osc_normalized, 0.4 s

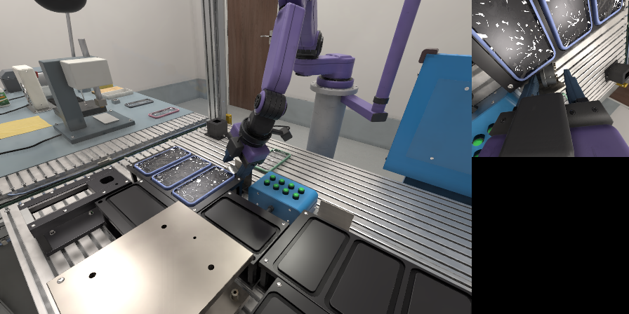R 390 337 58, 30 -36 -88, 40 -79 46, 52. Camera 420 839 387, -6 -86 -51, -100 7 0

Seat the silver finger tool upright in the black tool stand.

[0.000, 0.000, -0.001, 0.000, 0.000, 0.000, 1.00]
